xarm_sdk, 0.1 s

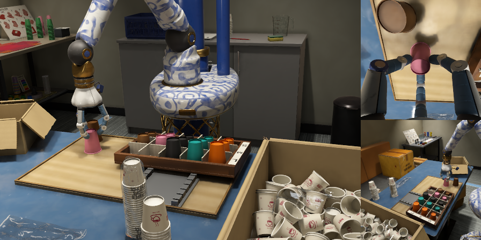R 419 -245 77, 0 0 -100, 63 78 0, 36, tips 0 -27 146, 22 13 147, -22 12 147. Base. Camera 1575 227 546, -93 -15 -34, -14 99 -4
arm.set_servo_cartesian([418.8, -245.4, 77.0, -179.8, -0.2, 141.1])
arm.set_gripper_position(216)
arm.move_thumb(0.0, -27.2, 146.4)
arm.move_index(22.2, 13.2, 146.8)
arm.move_middle(-22.0, 12.4, 147.2)
base.move(0.0, 0.0, 0.0)

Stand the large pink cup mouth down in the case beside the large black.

arm.set_gripper_position(127)
arm.move_thumb(0.0, -25.1, 145.4)
arm.move_index(19.2, 11.2, 144.8)
arm.move_middle(-17.0, 10.4, 145.2)
base.move(0.0, -0.1, 0.0)
